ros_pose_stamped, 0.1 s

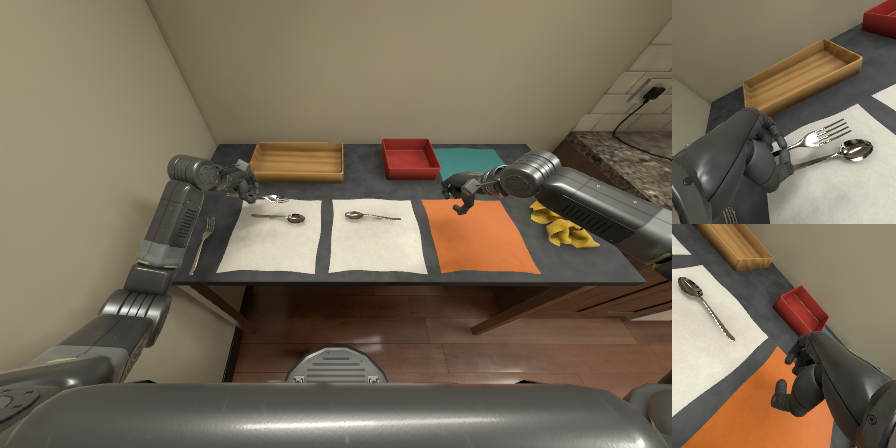R 501 -329 113, 0 0 -100, 97 26 0, 15, tips 17 26 106, 17 68 108, 7 44 74, -10 40 66, -22 39 59. L 555 244 87, 0 -26 -97, -100 0 0, 0, tips 17 -35 106, 19 -52 107, 7 -45 64, -10 -43 56, -22 -41 51. Base. Head 0 53. Camera 68 -1 592, 60 0 -80, 0 -100 0
right_pose: {position: {x: 0.5007, y: -0.3290, z: 0.1125}, orientation: {x: 0.610, y: 0.793, z: 0.001, w: 0.001}}
right_gripper: {position: 0.0147}
right_thumb: {thumb_x: 0.0169, thumb_y: 0.0261, thumb_z: 0.1062}
right_index: {index_x: 0.0170, index_y: 0.0682, index_z: 0.1081}
right_middle: {middle_x: 0.0067, middle_y: 0.0435, middle_z: 0.0738}
right_ring: {ring_x: -0.0101, ring_y: 0.0400, ring_z: 0.0664}
right_little: {little_x: -0.0215, little_y: 0.0394, little_z: 0.0595}
left_pose: {position: {x: 0.5553, y: 0.2443, z: 0.0870}, orientation: {x: 0.700, y: -0.702, z: 0.091, w: 0.093}}
left_gripper: {position: 0.0000}
left_thumb: {thumb_x: 0.0173, thumb_y: -0.0354, thumb_z: 0.1064}
left_index: {index_x: 0.0191, index_y: -0.0519, index_z: 0.1074}
left_middle: {middle_x: 0.0067, middle_y: -0.0447, middle_z: 0.0636}
left_ring: {ring_x: -0.0103, ring_y: -0.0426, ring_z: 0.0563}
left_little: {little_x: -0.0222, little_y: -0.0412, little_z: 0.0509}
base: {forward: 0.0000, left: 0.0000, turn_left: 0.000}
head: {pan: 0.000, tilt: 0.918}

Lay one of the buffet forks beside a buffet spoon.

right_pose: {position: {x: 0.5006, y: -0.3287, z: 0.1128}, orientation: {x: 0.609, y: 0.793, z: 0.002, w: 0.000}}
right_gripper: {position: 0.0145}
right_thumb: {thumb_x: 0.0166, thumb_y: 0.0260, thumb_z: 0.1063}
right_index: {index_x: 0.0169, index_y: 0.0683, index_z: 0.1081}
right_middle: {middle_x: 0.0067, middle_y: 0.0436, middle_z: 0.0735}
right_ring: {ring_x: -0.0102, ring_y: 0.0400, ring_z: 0.0659}
right_little: {little_x: -0.0213, little_y: 0.0394, little_z: 0.0596}
left_pose: {position: {x: 0.5443, y: 0.2237, z: 0.0860}, orientation: {x: 0.695, y: -0.706, z: 0.092, w: 0.094}}
left_thumb: {thumb_x: 0.0193, thumb_y: -0.0414, thumb_z: 0.1034}
left_index: {index_x: 0.0201, index_y: -0.0489, index_z: 0.1064}
left_middle: {middle_x: 0.0067, middle_y: -0.0446, middle_z: 0.0626}
left_ring: {ring_x: -0.0104, ring_y: -0.0425, ring_z: 0.0567}
left_little: {little_x: -0.0212, little_y: -0.0422, little_z: 0.0509}
base: {forward: 0.0001, left: 0.0001, turn_left: 0.000}
